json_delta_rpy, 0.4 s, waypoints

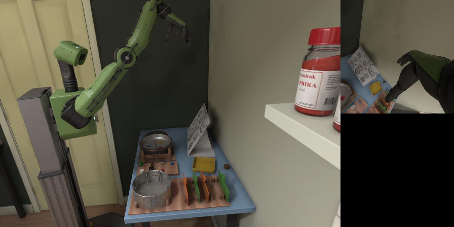R 580 -145 705, 0 0 -100, 100 0 0, 96, tips 15 -12 123, 24 105 124, 6 106 125, -10 40 67. Base. Camera 202 -1084 720, 30 89 -35, 94 -34 -5

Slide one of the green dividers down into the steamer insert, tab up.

{"arm": {"position": {"x": 11.3, "y": -6.2, "z": -13.4}, "rotation": {"roll": -0.3, "pitch": 0.9, "yaw": 0.3}, "grip": 0.84, "thumb": {"thumb_x": 0.0, "thumb_y": 11.7, "thumb_z": 1.1}, "index": {"index_x": 0.0, "index_y": -15.2, "index_z": 1.2}, "middle": {"middle_x": 0.0, "middle_y": -12.0, "middle_z": 0.0}, "ring": {"ring_x": 0.0, "ring_y": -0.6, "ring_z": 0.7}}, "base": {"forward": -0.2, "left": 0.0, "turn_left": 0.0}}
